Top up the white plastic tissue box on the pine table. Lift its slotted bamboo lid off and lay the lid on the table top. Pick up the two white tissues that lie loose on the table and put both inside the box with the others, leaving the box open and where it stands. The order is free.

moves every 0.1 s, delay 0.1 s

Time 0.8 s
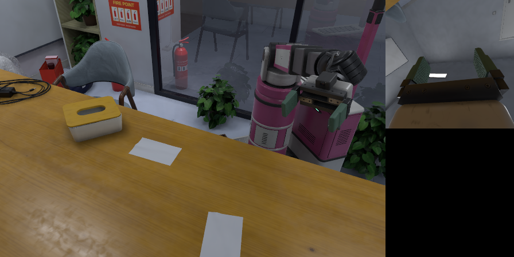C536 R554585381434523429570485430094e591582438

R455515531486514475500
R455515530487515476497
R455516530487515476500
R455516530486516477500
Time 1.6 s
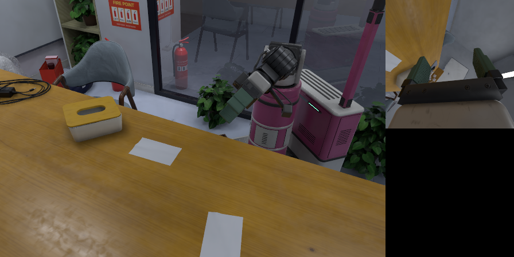C536 R517600407429544446504425434091e561586455

R455516531485519479500
R455515531485520480500
R456515531485521480500
R456515530485521480497
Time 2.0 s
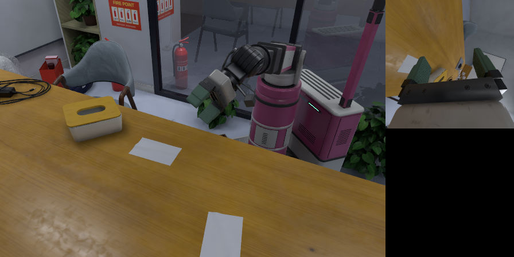C536 R498607420430555454464418456091e545588463

R456515531485522480500
R456515531486522481500
R456515530486522481500
R456516530486523482500
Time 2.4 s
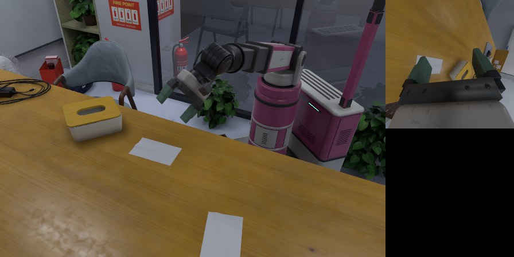C536 R480614433434565462432427491088e527590470

R456516530486524482500
R456516530486524482500
R456515530486524483500
R456515530486525483497
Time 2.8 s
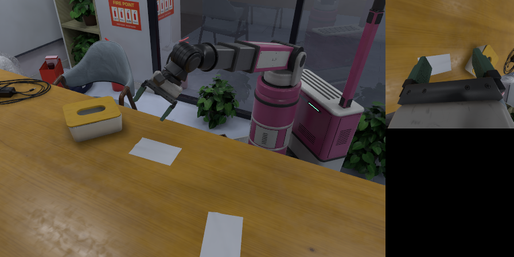C536 R461621446441574469419449531088e508592478

R457515530487525483500
R457515530487525483500
R457515530488525484500
R456515529489524486500
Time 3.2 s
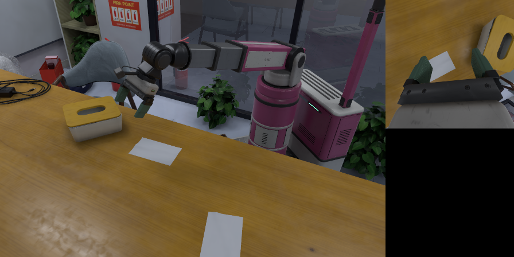C536 R443628458450582473429479567085e488595486

R457516529492521488500
R457518529494517490500
R459519528497513492500
R462518526499510495500
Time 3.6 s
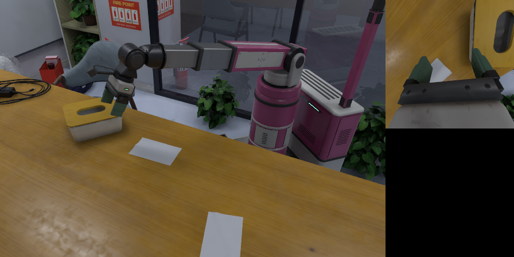C536 R425636471457587476449499586085e468599495

R469515521501507497500
R477512515
R486507510501502499500
hold
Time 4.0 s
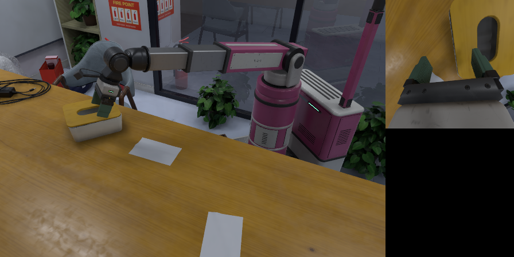C536 R413642479459589480456500590085e455604501

R499499501500500500500
R500499500
hold
R494502502
R486505506
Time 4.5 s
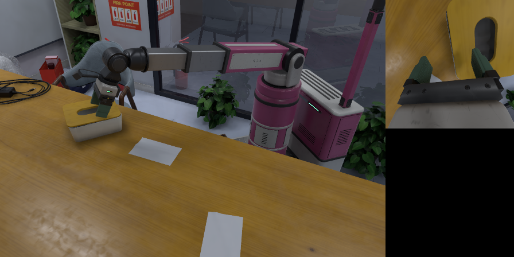C536 R413643479459589480457500590085e454604501

R479511509
R475518511
R480522509
R489521505
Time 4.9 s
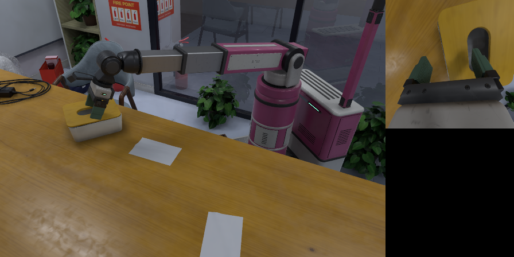C536 R405648483459589480457500590085e446609504

R497515502
hold
hold
R499499501500500501460
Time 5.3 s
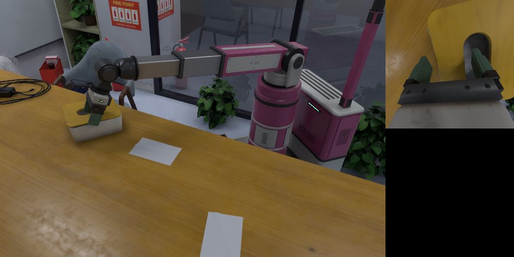C536 R402654484459589480457500590085e444614505

R499499501500500501460
R500499500500500500460
R500499500500500500470
hold
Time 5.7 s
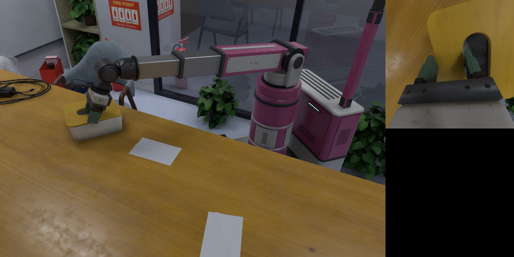C536 R402654484458589480457500590056e444614505

hold
R500498500
R499491500
R500482500
R503475497
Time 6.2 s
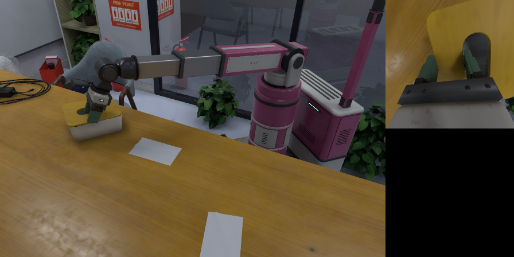C536 R402653484458589480457500590056e444613505

R507473492
R509481489
R509490489
R506496493
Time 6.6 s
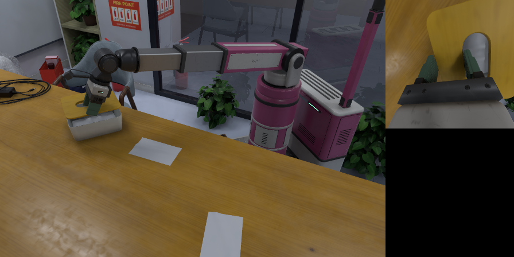C536 R405644481458589480457500590056e446605502

hold
hold
hold
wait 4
R506500493500498500500
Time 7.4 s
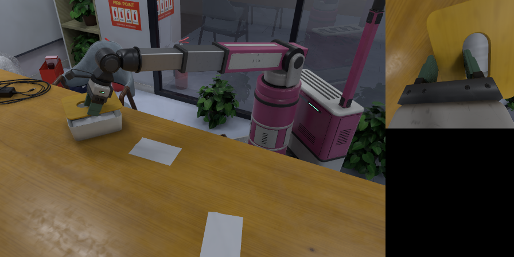C536 R406643479458589480457500590056e448604501

R513502484500497499500
R522504474500496499500
R528506466500494500500
R533507461500493500500
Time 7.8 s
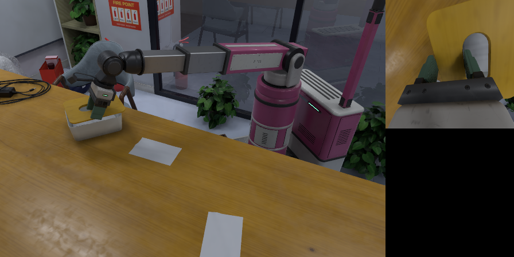C536 R411644473460589478453500588056e452605496

R535507459500492499500
R535507459500492499500
R535507459500492499500
R535507458500492499500
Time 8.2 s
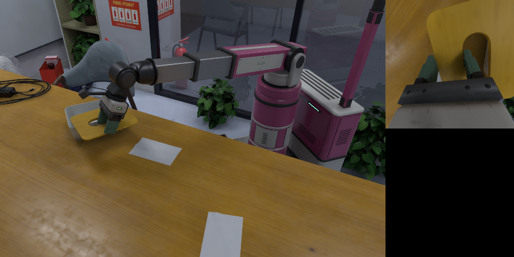C536 R425648455463589474444501583056e463608483

R535507458500492499500
R535508458500492500500
R535508459500493500500
R535507459500493499500
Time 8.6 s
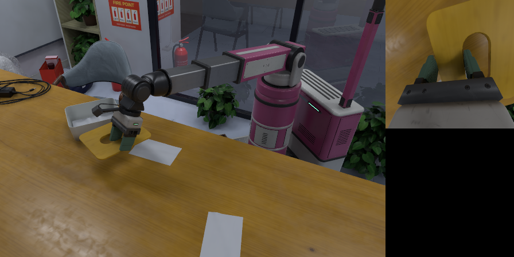C536 R440651437467590470435501576056e475612468

R535506458499492499500
R535507458499492499500
R535507459500492499500
R535507459500492499500
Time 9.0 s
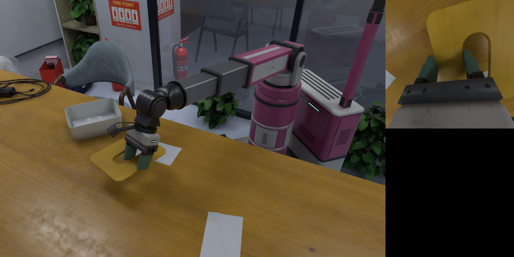C536 R455655419471590467427502568056e486615453

R535507459500492499500
R535507459500493499500
R534507459500494500500
R533509460499495500500
